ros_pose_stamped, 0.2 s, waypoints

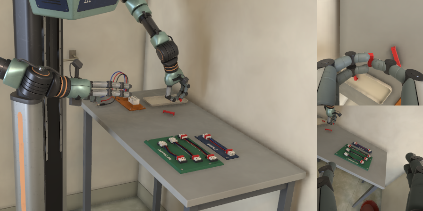R 246 -133 280, 47 83 -29, 83 -32 45, 126, tips 0 -75 146, 12 74 147, -12 74 147. L 201 529 66, 15 34 -93, -41 -83 -37, 3, tips 0 11 130, 12 -9 131, -12 -9 131. Base. Camera 899 -1277 736, -38 86 -34, 90 42 6
right_pose: {position: {x: 0.2456, y: -0.1330, z: 0.2798}, orientation: {x: -0.576, y: -0.559, z: -0.572, w: 0.166}}
right_gripper: {position: 0.1261}
right_thumb: {thumb_x: 0.0000, thumb_y: -0.0749, thumb_z: 0.1456}
right_index: {index_x: 0.0115, index_y: 0.0736, index_z: 0.1467}
right_middle: {middle_x: -0.0115, middle_y: 0.0736, middle_z: 0.1467}
left_pose: {position: {x: 0.2005, y: 0.5290, z: 0.0656}, orientation: {x: -0.957, y: 0.219, z: -0.037, w: 0.187}}
left_gripper: {position: 0.0031}
left_thumb: {thumb_x: 0.0000, thumb_y: 0.0111, thumb_z: 0.1299}
left_index: {index_x: 0.0115, index_y: -0.0090, index_z: 0.1308}
left_middle: {middle_x: -0.0115, middle_y: -0.0091, middle_z: 0.1305}
base: {forward: 0.0000, left: 0.0000, turn_left: 0.000}

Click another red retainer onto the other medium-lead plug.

right_pose: {position: {x: 0.2457, y: -0.1329, z: 0.2797}, orientation: {x: -0.576, y: -0.559, z: -0.572, w: 0.167}}
left_pose: {position: {x: 0.2226, y: 0.4715, z: 0.0680}, orientation: {x: -0.915, y: 0.358, z: -0.040, w: 0.180}}
left_gripper: {position: 0.0000}
left_thumb: {thumb_x: 0.0000, thumb_y: 0.0013, thumb_z: 0.1236}
left_index: {index_x: 0.0115, index_y: -0.0010, index_z: 0.1266}
left_middle: {middle_x: -0.0115, middle_y: -0.0020, middle_z: 0.1265}
base: {forward: 0.0000, left: 0.0001, turn_left: 0.000}
